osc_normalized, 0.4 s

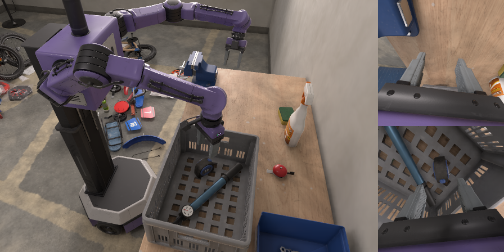R 585 -260 1039, -3 -3 -100, -69 72 0, 60. L 626 327 1019, -7 -41 -91, 98 -18 0, 58. Camera 636 -858 1742, -13 69 -71, 98 20 1

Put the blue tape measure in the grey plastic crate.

[0.000, 0.001, 0.324, 0.000, 0.000, 0.000, -0.28, 0.000, 0.000, 0.000, 0.000, 0.000, 0.000, -0.22]
